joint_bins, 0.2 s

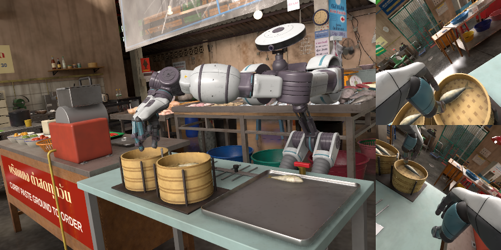R joints 136 70 -93 111 70 -68 46, 761 -362 153, 0 0 -100, 100 0 0, 34, tips 21 31 153, 30 85 154, 5 85 154. L joints 126 10 -80 68 51 -78 58, 968 -106 160, 7 3 -100, -100 0 -7, 20, tips 22 -31 153, 23 -86 154, 9 -55 84. Torso joints 292. Base. Camera 1598 749 379, -69 -71 -15, -70 71 -11

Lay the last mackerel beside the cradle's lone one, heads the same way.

128 128 128 128 128 128 128 72 128 128 128 128 128 128 128 128 128 128 146 132 154 131 118 134 45 127 129 128 128 128 129 128 128 132 128 128 128 128
